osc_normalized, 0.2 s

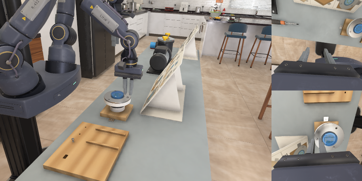R 478 -28 116, 0 0 -100, -100 0 0, 13. L 339 237 262, 0 0 -100, 0 -100 0, 50. Base. Camera 649 -769 486, -16 89 -43, 98 20 5

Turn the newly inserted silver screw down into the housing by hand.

[0.001, 0.004, -0.001, 0.000, 0.000, 0.687, 0.76, 0.000, 0.000, 0.000, 0.000, 0.000, 0.000, 0.10, 0.000, 0.000, 0.000]
